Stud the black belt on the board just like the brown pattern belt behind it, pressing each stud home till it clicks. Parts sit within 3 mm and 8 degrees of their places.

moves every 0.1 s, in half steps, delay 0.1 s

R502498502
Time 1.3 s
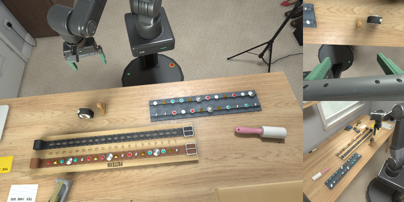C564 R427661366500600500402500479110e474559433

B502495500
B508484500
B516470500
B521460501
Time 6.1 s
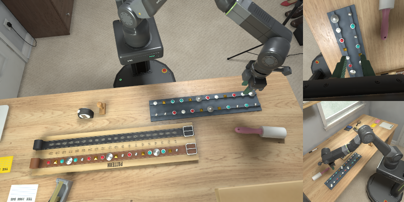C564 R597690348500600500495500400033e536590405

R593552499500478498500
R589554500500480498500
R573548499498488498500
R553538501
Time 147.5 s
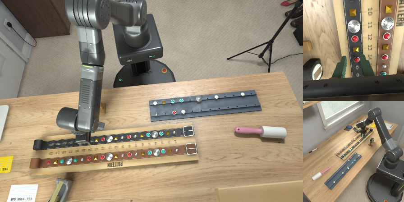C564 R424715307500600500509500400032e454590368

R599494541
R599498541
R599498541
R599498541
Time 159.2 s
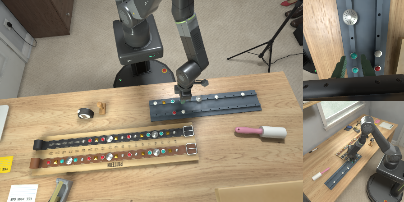C564 R527722355500600500509500400033e514581394

hold
hold
hold
R496500501
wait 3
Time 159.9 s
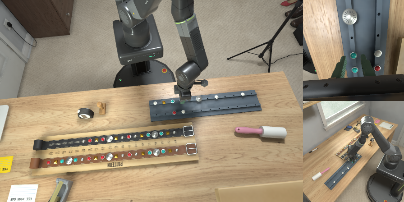C564 R527723355500600500509500400033e514581394

R498512502
R498524502
R498524500
R500514500
R498506502
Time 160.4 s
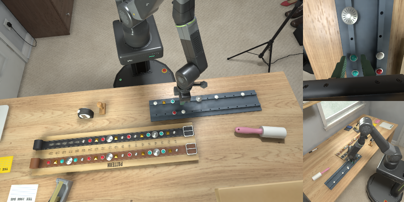C564 R527727355500600500509500400033e516584391

R498502502
hold
R498498500500500500467
hold
hold
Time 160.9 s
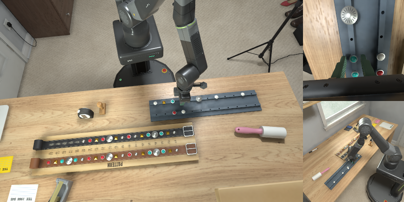C564 R526728355500600500509500400033e517584391

hold
hold
hold
hold
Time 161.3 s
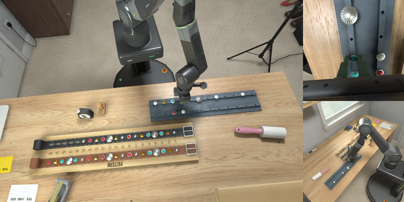C564 R526728355500600500509500400018e517584391

hold
R498484502
R496466501
R481448495
R461440487
R433450476
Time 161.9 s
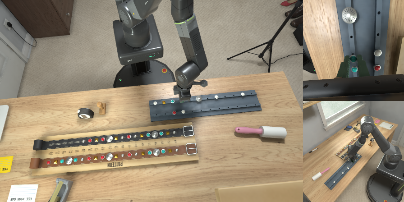C564 R524720354500600500509500400018e510578395

R410468465
R399484459
R395492458
R395498458
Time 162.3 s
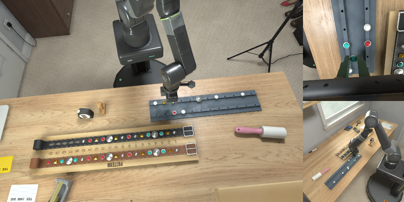C564 R505714346500600501509500400018e497575391

R395500460
R397500460
R397498460
R395500460
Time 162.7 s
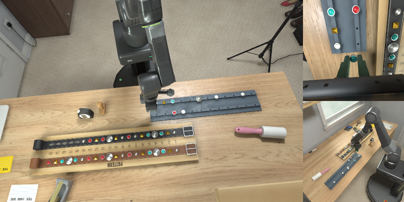C564 R483714337500600501509500400018e484576384

R395500460
R397500460
R397498458
R397498460
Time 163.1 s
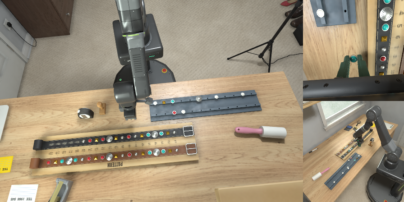C564 R461714328500600500509500400018e472579378

R397500460
R399498459
R399498459
R397498460
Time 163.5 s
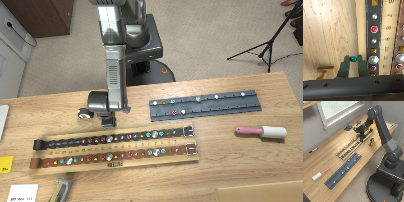C564 R439714318500600500509500400018e459585373

R397500462
R399500459
R399500459
R399508461
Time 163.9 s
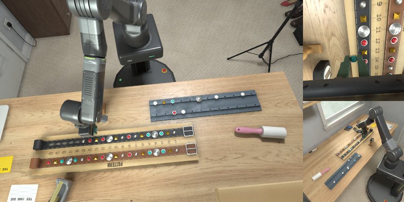C564 R417714309500600500509500400018e447592368

R404516465
R428528472
R456534482
R480524491
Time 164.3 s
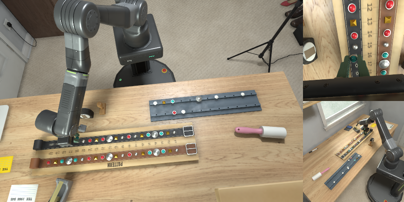C564 R399719302500600501509501400018e437603362

hold
hold
hold
hold
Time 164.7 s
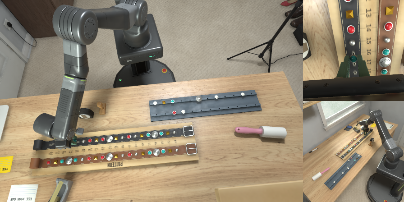C564 R397721301500600500509500400018e437604362

hold
R505498503
hold
hold
R502496502
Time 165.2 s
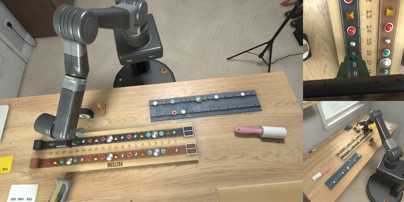C564 R397721302500600500509500400018e437604362

hold
hold
R500510502
R500520502
R500520502
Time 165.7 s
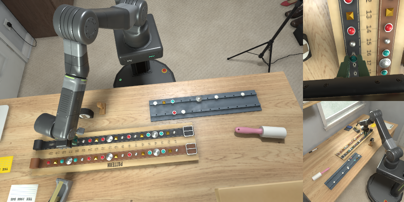C564 R398722302500600500509500400018e437605361

R500512502
R502508502
R502508502
R502508502
